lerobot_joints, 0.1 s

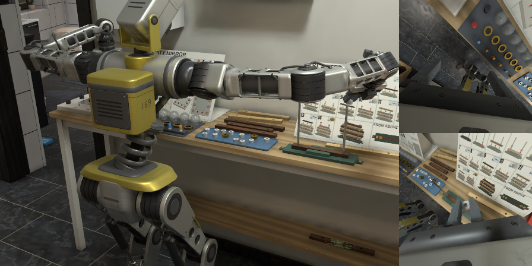R joints 56 98 -57 71 -40 77 -76, 395 -553 223, 52 53 -67, 71 -71 0, 18. L joints 105 88 -86 120 -80 106 -117, 320 380 215, 0 0 -100, 48 -88 0, 110. Torso joints 360. Base. Camera -1070 -848 670, 80 47 -36, 49 -87 -4
{"right_j1.pos": 56.2, "right_j2.pos": 97.9, "right_j3.pos": -56.7, "right_j4.pos": 70.8, "right_j5.pos": -39.7, "right_j6.pos": 76.7, "right_j7.pos": -75.8, "right_grip.pos": 16, "left_j1.pos": 104.7, "left_j2.pos": 87.7, "left_j3.pos": -86.2, "left_j4.pos": 120.3, "left_j5.pos": -79.7, "left_j6.pos": 105.8, "left_j7.pos": -117.3, "left_grip.pos": 100, "t1.pos": 359.9, "forward.pos": 0.0, "left.pos": 0.0, "turn_left.pos": 0.0}

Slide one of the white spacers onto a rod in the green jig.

{"right_j1.pos": 56.0, "right_j2.pos": 98.1, "right_j3.pos": -56.9, "right_j4.pos": 72.7, "right_j5.pos": -39.8, "right_j6.pos": 74.5, "right_j7.pos": -74.9, "right_grip.pos": 14, "left_j1.pos": 104.7, "left_j2.pos": 87.7, "left_j3.pos": -86.2, "left_j4.pos": 120.4, "left_j5.pos": -79.7, "left_j6.pos": 105.8, "left_j7.pos": -117.3, "left_grip.pos": 100, "t1.pos": 359.9, "forward.pos": -0.2, "left.pos": 0.0, "turn_left.pos": 0.0}
